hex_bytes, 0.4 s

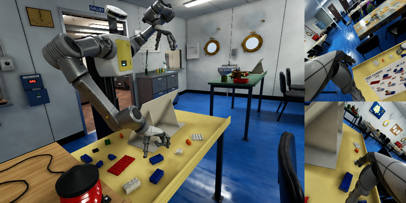R -14 410 627, 2 100 2, 86 -3 51, 104, tips 9 -10 133, 26 112 135, 7 113 135, -11 43 72. L 81 -65 1040, -7 99 8, -86 -10 51, 104, tips 9 10 133, 25 -112 135, 6 -113 135, -11 -113 131. Base. Camera 477, -2 27 96, 100 8 0

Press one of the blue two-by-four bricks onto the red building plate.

8358148688077F07CC000800800800800800800800800800800800800800800800800800800000800800800800800800800800800800800800800800800
